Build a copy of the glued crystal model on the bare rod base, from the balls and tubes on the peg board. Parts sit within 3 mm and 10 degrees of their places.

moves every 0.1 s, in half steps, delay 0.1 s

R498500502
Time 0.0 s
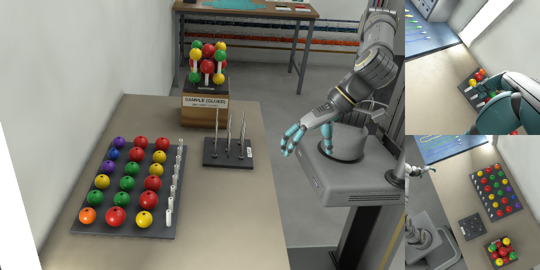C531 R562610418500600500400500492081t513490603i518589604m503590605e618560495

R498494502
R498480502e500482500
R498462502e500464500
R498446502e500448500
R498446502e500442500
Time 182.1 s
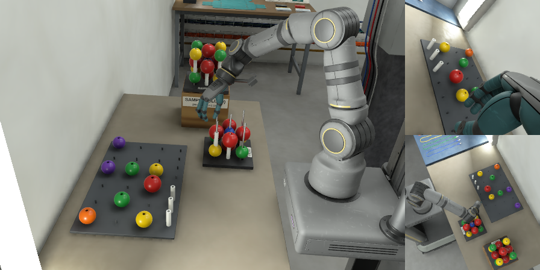C531 R511636498498600496415496447022t512522605i518557605m504557605e579555466

R422546370500500497500
R423556372
R427564374504500499500
R428568378506500501500
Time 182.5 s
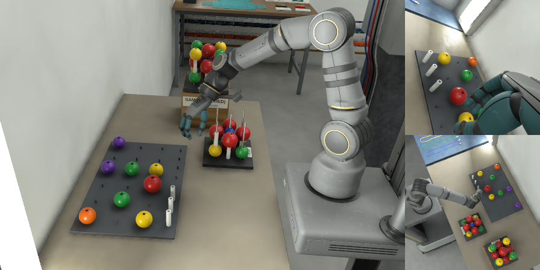C531 R499642479500600496415498447022t512522605i518557605m504557605e576555463

R438570390506500501500
R446566407506500501500
R462556432
R474544456504500502500
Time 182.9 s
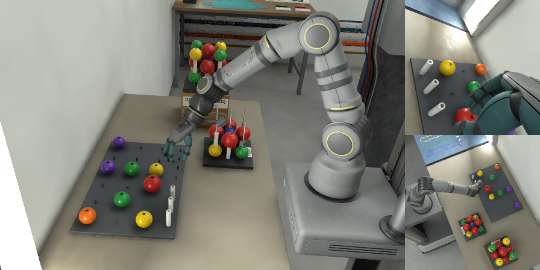C531 R489652462500600498415499447022t512522605i518557605m504557605e569558462

R485528476
hold
hold
hold
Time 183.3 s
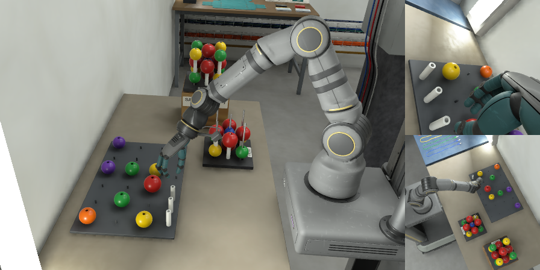C531 R486658457500600500415500447022t512522605i518557605m504557605e565560463

hold
R501508502
R501516502
R501536502
R500550500
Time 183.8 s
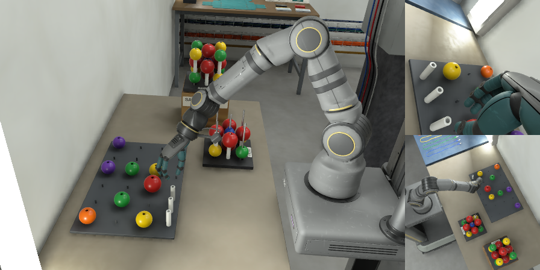C531 R486659456500600500415500447022t512522605i518557605m504557605e564560463

R500558500
R500556500t500503500i500498500m500497500
R500544500t501505499i500499500m500499500
R500532500t501509498i500496499m500498499
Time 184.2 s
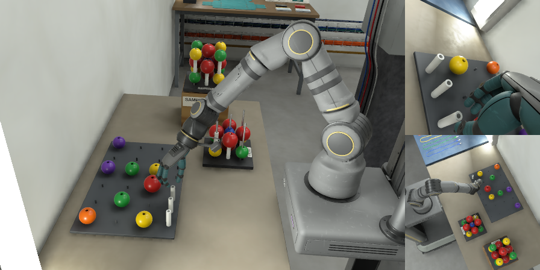C531 R486666456500600500415500447021t512522605i518557605m504556605e561564467

Rt500501500i500499500m500499500
Rt500503500i500498500m500498500
Rt500504499i500498500m500498500
Rt500501500i500497500m500496500
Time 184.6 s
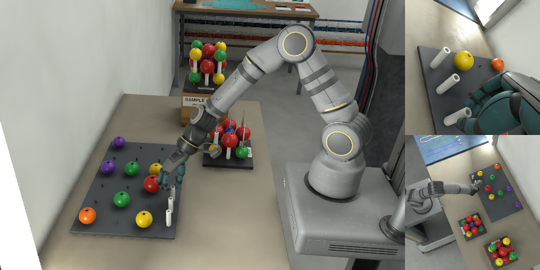C531 R486670456500600500415500447014t513527604i518554605m504554605e559566469

Rt500503500i500496500m500495500
Rt500497500i500501500m500495500
Rt500498500m500495500
Rm500495500
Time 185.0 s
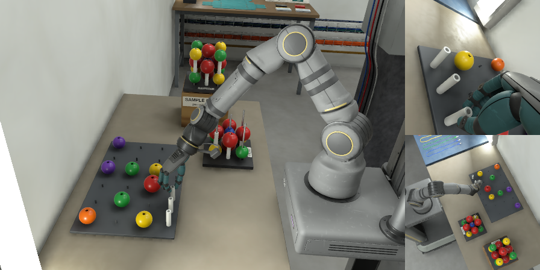C531 R486670456500600500415500447009t513529604i518552605m504549605e559566469

Rm500495500
Rt500501500m500500499
Rt500505499i500496499m500500499
Rt500504500i500496500m500498500
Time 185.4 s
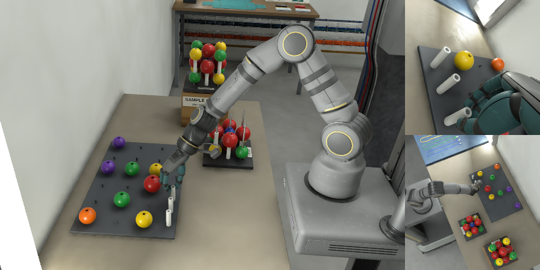C531 R486670456500600500415500447009t513527604i518554605m504544605e559566469

hold
Rt500501500i500501500m500501500
Rt501505498i500498499m500501499
Rt501504498i500499499
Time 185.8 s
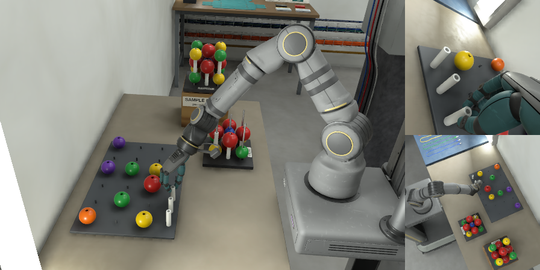C531 R486670456500600500415500447006t513529604i518552605m504543605e559566469

Rt500503499i500497499m500499500
Rt500502500
hold
hold
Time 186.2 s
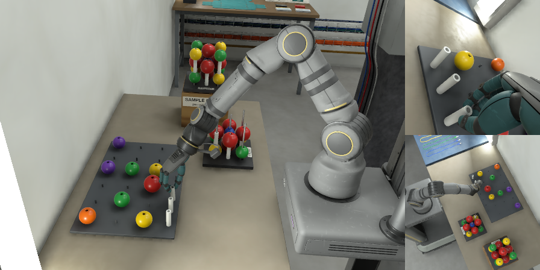C531 R486670456500600500415500447005t513531604i518553605m504544605e559566469

hold
R498490501
R498480501
R498464501
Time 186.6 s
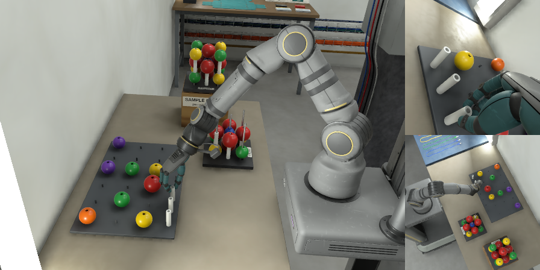C531 R486670456500600500415500447005t513530604i518553605m504543605e559566469

R500448500
R501426502502500499500
R504410507502502499500
R512400527505504496500
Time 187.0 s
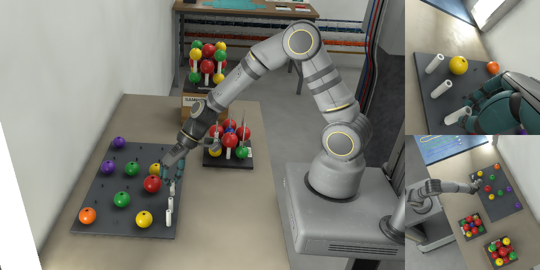C531 R486664456500600500415500447005t513530604i518553605m504543605e562563466

R522398549507510496500t501503499
R534400576509514495500t501504499
R543404597511518494500i499496500m500499500
R552410613509520495500t501505498i499496499
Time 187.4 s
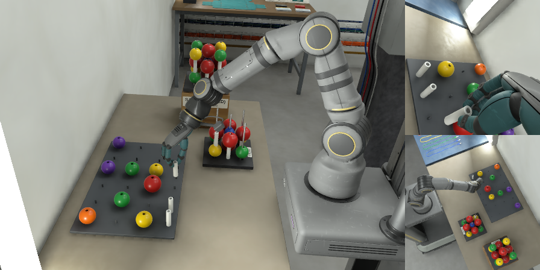C531 R488649462501600503413502450005t513531604i518553605m504543605e570556459

R555418623505522496500i499495499
R559426628500522500500i500494498m500499499
R561434634496522501500
R562444638493520504500
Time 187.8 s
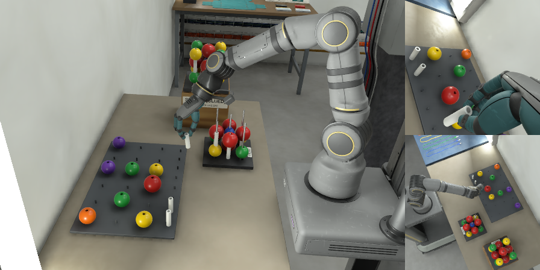C531 R496636479503600506409505460004t513531604i517552605m504542605e579553457

R562450641491518505500i500495499
R563462642491514505500
R563470645
R563482645497506503500
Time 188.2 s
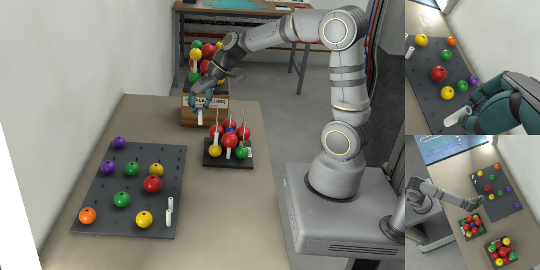C531 R505628499501600502405502469003t513531604i518552605m504542604e581553459

R561494644
R557506632
R550516614500500500500
R538520588
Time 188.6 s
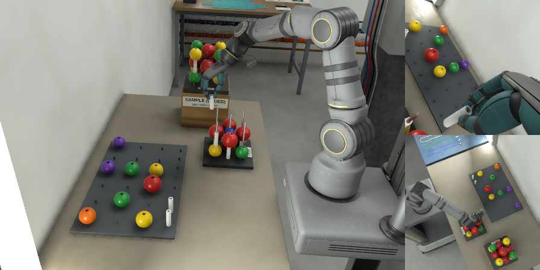C531 R514626520500600500404500471003t513531604i518552606m504542604e579556468

R526520559
R515514534
hold
hold
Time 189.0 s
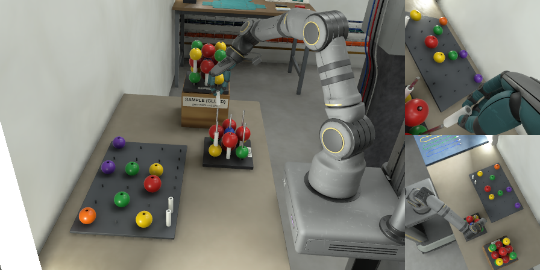C531 R519629531500600500404500471003t513531604i518552606m504542604e577560475

hold
hold
hold
R497502500497500503500
R497506500495500504500
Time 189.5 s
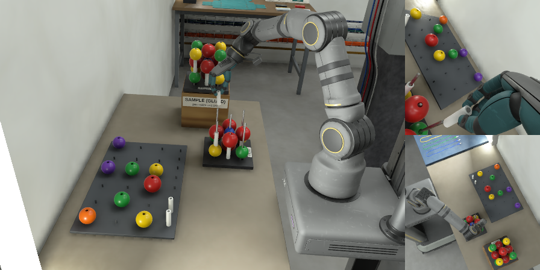C531 R520630532500600500404500471003t513531604i518552606m504542604e577560476

R498510501491500505500
R498514501489500506500
R498516501
R497520500
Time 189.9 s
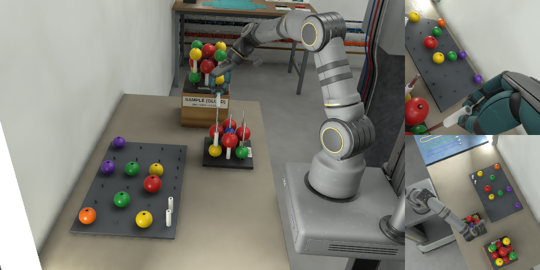C531 R519631532497600496404496471003t513531604i518552606m504542604e577561477

R500522500
R500524500
R500534500
R499548498
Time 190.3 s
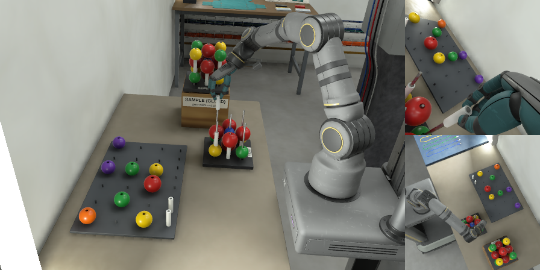C531 R519634532497600494404495471003t513531604i518552606m504542604e576562479

R499568498
R499584498
R500592500
R497588500
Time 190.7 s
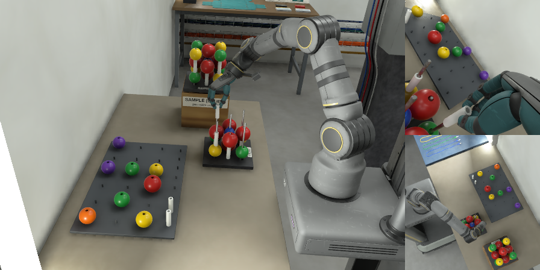C531 R520644532497600494404495471004t513530604i518551605m504542604e575564481

R497572500
R499552498t501504500i499497499m500500501
Ri499498499m500501501
hold
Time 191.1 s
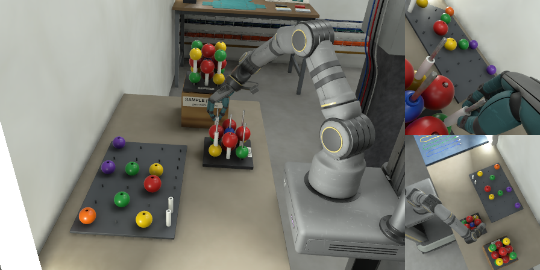C531 R519655532497600494404495471004t513529604i518551605m504542604e574568485

hold
R497502500
hold
hold
